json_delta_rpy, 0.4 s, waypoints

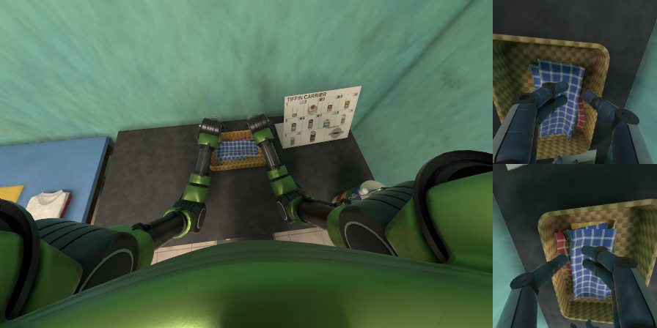R 626 -101 117, 14 0 -99, -99 0 -14, 20, tips 0 -19 145, 12 18 147, -12 18 147. L 628 90 118, 14 0 -99, 99 -1 14, 20, tips 0 19 146, 12 -18 146, -12 -18 147. Base. Camera 96 -7 867, 43 -5 -90, -11 -99 0

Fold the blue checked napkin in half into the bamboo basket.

{"right": {"position": {"x": -13.9, "y": 0.1, "z": 11.3}, "rotation": {"roll": -0.1, "pitch": 1.3, "yaw": 0.0}, "grip": 0.57, "thumb": {"thumb_x": 0.0, "thumb_y": -28.5, "thumb_z": 0.1}, "index": {"index_x": 0.0, "index_y": 29.0, "index_z": 0.1}, "middle": {"middle_x": 0.0, "middle_y": 28.5, "middle_z": 0.1}}, "left": {"position": {"x": -7.8, "y": -0.5, "z": -5.5}, "rotation": {"roll": -0.1, "pitch": 1.1, "yaw": 2.9}, "thumb": {"thumb_x": 0.0, "thumb_y": -0.4, "thumb_z": 0.0}, "index": {"index_x": 0.0, "index_y": -0.1, "index_z": 0.0}, "middle": {"middle_x": 0.0, "middle_y": 0.0, "middle_z": 0.2}}, "base": {"forward": -0.1, "left": 0.1, "turn_left": 0.0}}
